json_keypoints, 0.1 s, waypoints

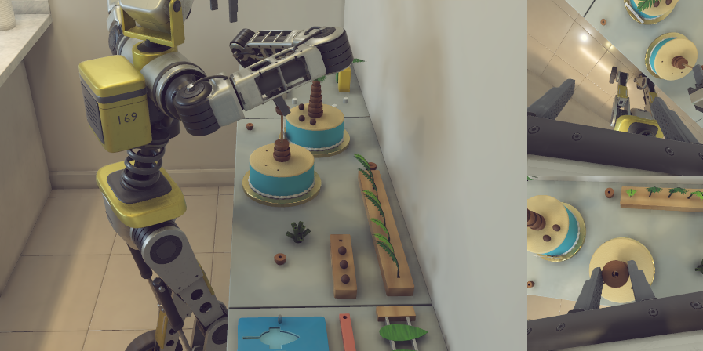R 363 -23 245, 45 -9 -89, -18 -98 1, 36. L 327 237 435, 0 0 -100, 0 -100 0, 110. Base. Camera -407 -1336 1001, 40 74 -54, 88 -48 -1
{"right": {"points": [308.8, -12.6, 351.5, 368.5, 4.2, 245.0, 358.3, -50.8, 245.3]}, "left": {"points": [326.5, 237.4, 554.9, 326.7, 172.3, 434.9, 326.5, 302.3, 434.9]}, "base": [0.0, 0.0, 0.000]}

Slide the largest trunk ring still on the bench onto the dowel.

{"right": {"points": [307.2, -13.1, 327.0, 366.8, 2.9, 220.6, 357.2, -50.4, 220.9]}, "left": {"points": [326.1, 237.5, 555.2, 326.4, 172.4, 435.3, 326.1, 302.4, 435.2]}, "base": [-0.1, 0.0, 0.000]}
